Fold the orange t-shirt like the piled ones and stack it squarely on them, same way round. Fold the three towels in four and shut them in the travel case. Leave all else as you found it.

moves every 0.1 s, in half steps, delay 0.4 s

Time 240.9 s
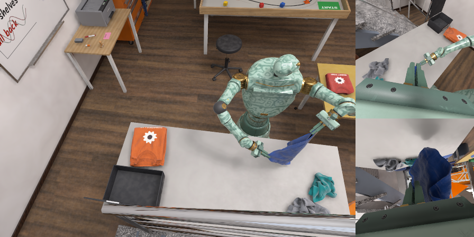C558 R629889407581543461543502590003e545822472 L666802407434568467456502590004e746816453

R459466514504494512500e496454524 L512514501501514496500
R459468514502494511500e489464527 L512516501501512496500
R459464514503494509500e483472529 L511516502501512496500
R459464514503494509500e480478530 L508516503501512496500
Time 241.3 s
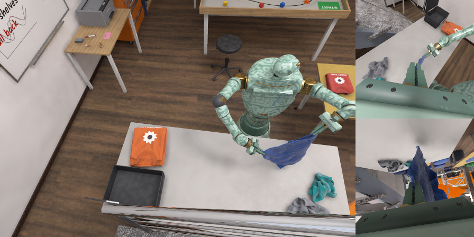C558 R619882410580549465539502592003e542811477 L669805406434570473464502593004e747817453

R461464515503494509500e483478529 L508516503501512496500
R462464513505494511500e485478529 L507516500501514496500
R462462513505494511500e487480527 L507518500501514496500
R463462512502494511500e487482527 L506520502501512496500
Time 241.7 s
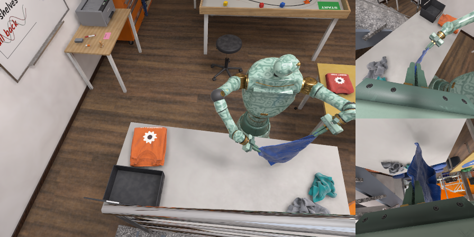C558 R610875413577556469536503593003e540803483 L671808406434572480474502596004e747819453

R465460513502494511500e489482527 L505520503501512496500
R467460514503496509500e492484523 L505520503501512496500
R467460514505496511500e493482524 L504520501502512494500
R467460514505494511500e494486520 L503520502502512494500
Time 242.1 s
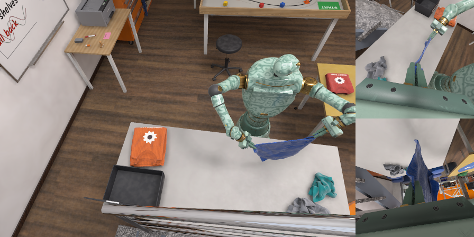C558 R602867415574562473532502595003e536799489 L673812406434574487483503599004e746820453

R468458512503494509500e494488520 L501522503501512496500
R469458513503494509500e492492519 L501522503501512496500
R469456513503494509500e494492516 L501522503501514496500
R471456512503494509500e494494516 L499524502501514496500
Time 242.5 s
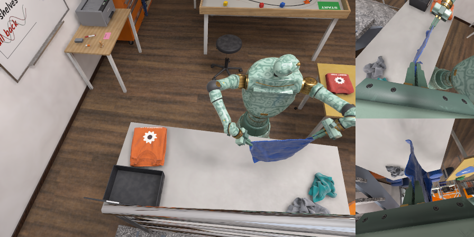C558 R595859418570568477529502596003e534795495 L674817406436577493492503600004e746822452

R472456513503494509500e495496511 L498526503501512496500
R472454513505494511500e496496509 L498526503502512494500
R475454512505494511500e496498509 L496524502501512496500
R475454512503496509500e499496504 L496524502501512496500
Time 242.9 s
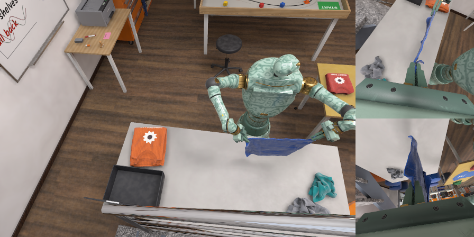C558 R588850420566573481525502597003e533793499 L674822407438579499501502600004e745824451

R476454510503496509500e502494504 L494526501501512496500
R478456512503494509500e503494502 L493524503502512494500
R486472507e503498499 L499516502
hold
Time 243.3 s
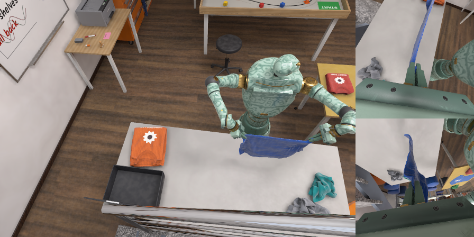C558 R583841423561578486521501598003e532792501 L672827407441580505511501599004e743826450

hold
hold
R496498502
hold
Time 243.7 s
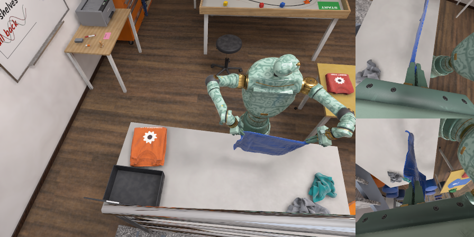C558 R579833425556582489519500598003e532791501 L670832408443581511519500598004e741827448

hold
hold
hold
hold
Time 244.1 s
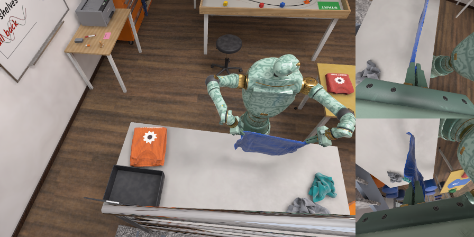C558 R579833425556582490518500598003e533791501 L670832408443581511519500598004e741828448

hold
R500502517501500503500e488506511 L509504516498500496500
R503506531499500504500e477512520 L510508531497500493500
R508508539499500504500e474516524 L510508538498498492500
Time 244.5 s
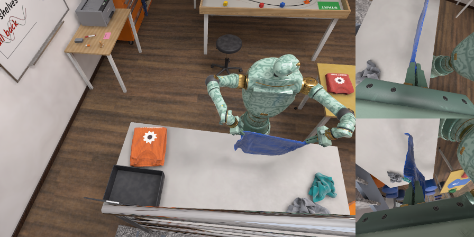C558 R579833425556582490518500598003e533791501 L670832408443581511519500598004e741828448

R508508539501500503500e476518522 L510506538
R506508538501498503500e477518520 L512508537500498493500
R508508539501498506500e476520518 L509508537500500493500
R509508540e477522516 L508508539499500494500
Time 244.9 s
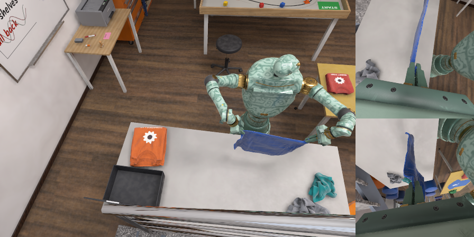C558 R580834427555583490519500598003e530792503 L671834411444582511519500598004e743828450

R508508539501500503500e480522515 L510508538499500494500
R508510539502500504500 L510508538498500492500
R509508537501498506500 L507508536
R508504524501498503500 L506504523
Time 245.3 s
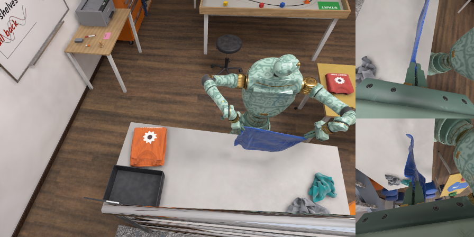C558 R582835435552585490518500598003e525795508 L672835418447584510518500598004e748829452

hold
R501500503
hold
L502498501
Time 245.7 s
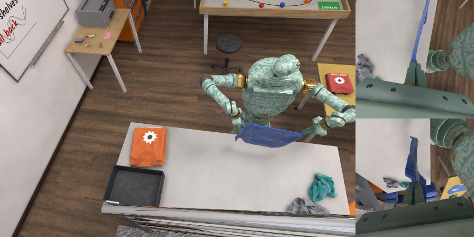C558 R583837443549587491519500598003e522798512 L673837426450586509519500598004e752829455

R501500503 B500497500
B500491500
B500483499
B500476499
